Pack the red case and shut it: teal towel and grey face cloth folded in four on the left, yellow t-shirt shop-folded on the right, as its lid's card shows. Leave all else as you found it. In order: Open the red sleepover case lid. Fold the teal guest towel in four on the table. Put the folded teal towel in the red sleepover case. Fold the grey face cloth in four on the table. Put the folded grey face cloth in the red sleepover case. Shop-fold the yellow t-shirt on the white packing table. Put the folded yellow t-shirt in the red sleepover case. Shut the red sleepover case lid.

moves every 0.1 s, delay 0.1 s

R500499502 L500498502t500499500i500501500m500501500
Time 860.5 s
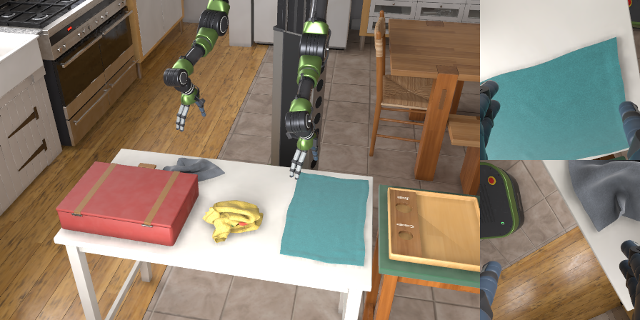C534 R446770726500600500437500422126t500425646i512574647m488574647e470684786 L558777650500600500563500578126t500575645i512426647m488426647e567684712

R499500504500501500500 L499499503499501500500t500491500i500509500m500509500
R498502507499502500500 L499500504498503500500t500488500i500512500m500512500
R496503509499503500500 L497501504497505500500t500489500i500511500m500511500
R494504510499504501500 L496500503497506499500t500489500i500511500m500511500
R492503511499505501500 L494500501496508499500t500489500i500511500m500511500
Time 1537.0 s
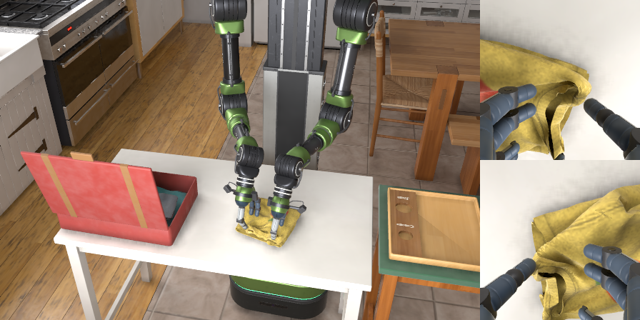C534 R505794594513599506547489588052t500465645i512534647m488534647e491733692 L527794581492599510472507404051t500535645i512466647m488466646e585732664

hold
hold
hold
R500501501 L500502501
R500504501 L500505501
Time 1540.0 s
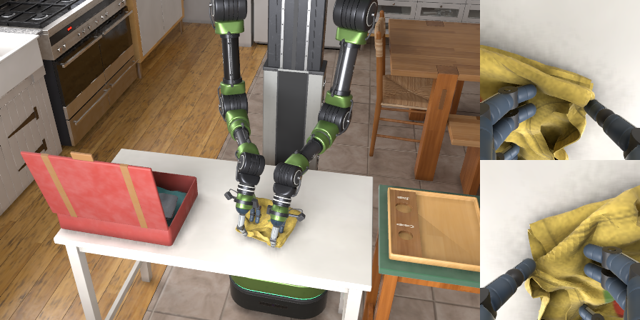C534 R505802594512599506547489587052t500465645i512534647m488534647e491732691 L527803581493599511472509404051t500535645i512466646m488466646e584731662

hold
R500500501 Lt500500501i500499501
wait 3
R500501501i500501500
R500502501 L501502502t500501500
hold
hold
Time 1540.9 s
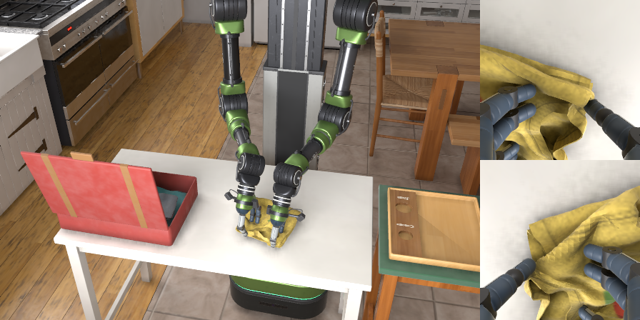C534 R505803594512599506547489587052t500465645i512534646m488534647e491732691 L527803581493599511472509404052t500535646i512466647m488466646e584731662

R501501501 Lt500500499
R501502501 L500503501
hold
L500502501
Ri500501501
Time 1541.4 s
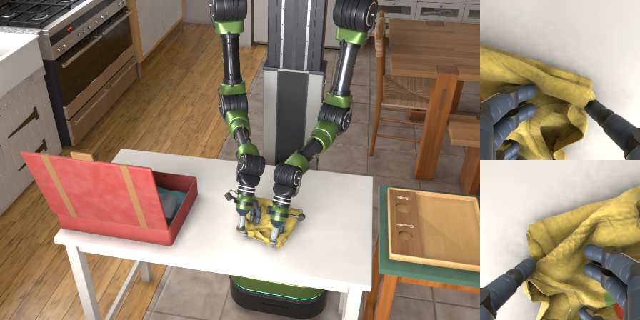C534 R505803594512599506547489587052t500465645i512534646m488534647e491732690 L527803581493599511472509404052t500535645i512466647m488466646e584731662

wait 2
Li500501500
Lt500500501
R500501500t500505500i500495500m500495500 Lt500495501i500505500m500505501
R499502499 L500502500m500505500
R499502498t500505500i500495500m500495500 L500502499t500495500i500505500m500505500
R498501497t500505500i500495500m500495500 L499502498t500494500i500505500m500506500
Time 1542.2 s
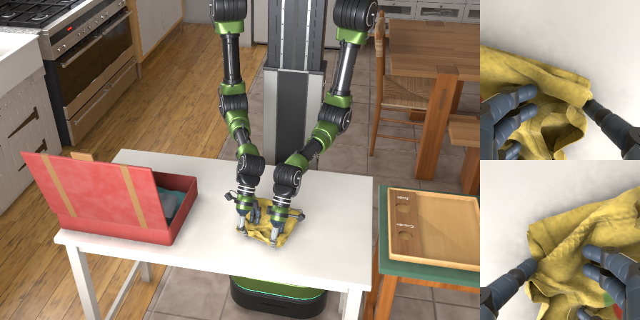C534 R505803594512599506547489587046t500469645i512532647m488531647e491732690 L527803581493599511472509404046t500531646i512467647m488470647e584731662

R498501496t500505500m500494500 L499502497t500494500i500505500
R498501496t500505500 L499502496t500494500i500505500m500505500
R498502496t500505500i500495500m500494500 L499503496t500494500i500505500m500506500
R498502496t500505500m500494500 L499502496t500494500i500505500m500506500
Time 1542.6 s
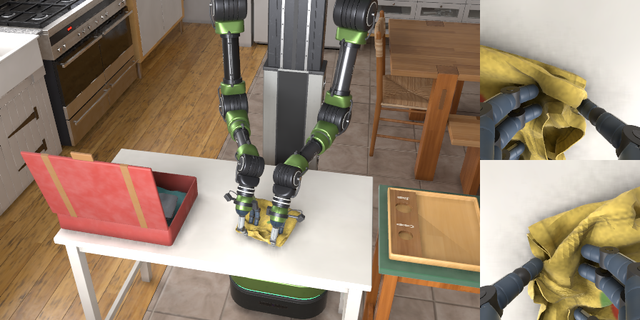C534 R505803593512599506547489587038t500473646i512531647m488527647e492732689 L527803580493599511472509404038t500526646i512469647m488474647e583731661

R498502496t500505500i500499500m500494499 L499502496t500494500i500501500m500506500
R497502496t500505500m500493499 L499502496t500494499m500506499
R497502496t500505500 L499502496t500494499m500507499
R497502496t500505500i500499500m500494500 L500503496t500494500i500501500m500507499
